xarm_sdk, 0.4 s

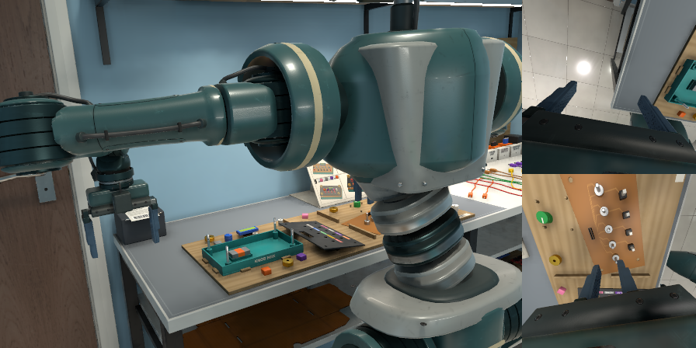R 392 -246 83, 1 0 -100, -98 -22 -1, 30. L 360 407 123, 0 -1 -100, 0 -100 1, 110. Base. Camera -488 539 448, 86 -45 -24, -48 -88 -6
right.set_servo_cartesian([391.8, -245.7, 83.0, -179.6, 0.0, -77.4])
right.set_gripper_position(231)
left.set_servo_cartesian([360.4, 406.7, 123.2, 179.5, 0.1, 0.0])
left.set_gripper_position(850)
base.move(0.0, 0.0, 0.0)

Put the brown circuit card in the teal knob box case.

right.set_servo_cartesian([392.6, -302.9, 75.2, -179.6, 0.0, -75.9])
left.set_servo_cartesian([360.7, 406.6, 123.4, 179.6, 0.2, 0.0])
base.move(-0.1, 0.0, 0.0)
